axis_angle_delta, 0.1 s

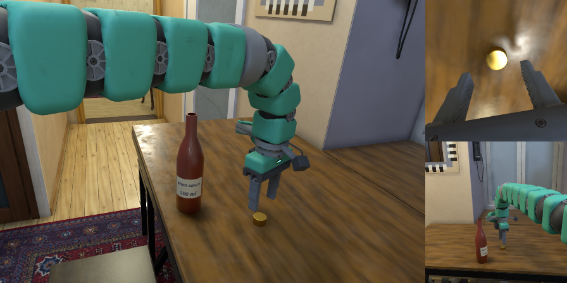R 744 -247 66, 0 0 -100, -93 36 0, 58. Camera 179 -355 447, 84 36 -40, 41 -91 6

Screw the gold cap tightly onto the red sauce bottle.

position: 0.0 0.0 -3.1; rotation: -0.99 -0.10 0.02 0.5; gripper: 5.4
